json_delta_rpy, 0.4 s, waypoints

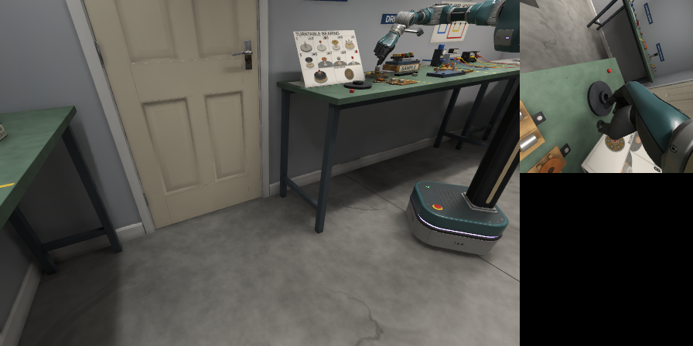R 551 -81 963, 30 -11 -95, 33 94 0, 15, tips 15 26 124, 15 68 125, 6 43 74, -10 40 66, -22 39 60. Base. Camera 701 1440 1100, 29 -82 -50, -95 -32 -2

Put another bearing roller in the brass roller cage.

{"arm": {"position": {"x": -12.2, "y": -8.1, "z": 0.0}, "rotation": {"roll": 0.9, "pitch": 2.4, "yaw": -16.6}, "grip": 0.18, "thumb": {"thumb_x": 0.0, "thumb_y": -2.0, "thumb_z": 1.0}, "index": {"index_x": 0.0, "index_y": 1.0, "index_z": 0.0}, "middle": {"middle_x": 0.3, "middle_y": 0.2, "middle_z": -0.3}, "ring": {"ring_x": 0.0, "ring_y": 0.1, "ring_z": 0.0}, "little": {"little_x": 0.4, "little_y": 0.5, "little_z": -0.4}}, "base": {"forward": 0.0, "left": 0.1, "turn_left": 0.0}}
